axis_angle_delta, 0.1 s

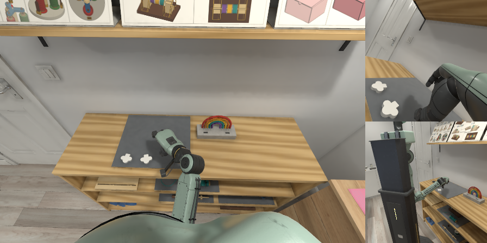R 504 -235 111, 53 7 -84, 84 -17 51, 46, tips 20 11 149, 20 100 150, 8 52 90, -13 48 80. Base. Head -40 49. Camera 90 -49 789, 50 -41 -76, -64 -77 0

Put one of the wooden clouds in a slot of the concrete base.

position: 0.5 2.2 -0.8; rotation: -0.79 0.05 0.62 15.3; gripper: 4.6; thumb: 0.0 -0.1 0.0; index: 0.0 0.0 0.0; middle: 0.0 0.0 0.0; ring: 0.0 0.0 0.0
base: 0.0 0.0 0.0
